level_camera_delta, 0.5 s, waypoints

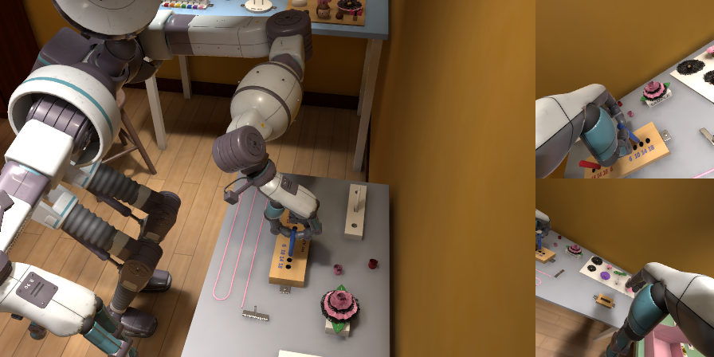R -268 671 362, 0 100 0, 96 0 -28, 119, tips 21 -14 152, 30 130 154, 6 130 155. L 58 876 732, 2 100 -1, -99 3 16, 0, tips 24 -43 133, 27 -70 135, 9 -56 79. Camera 988, 0 69 72, 100 0 0

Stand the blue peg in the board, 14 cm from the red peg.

R500500500t500500500i500500500 L495518501498500496500t501493497i501507496m500500501
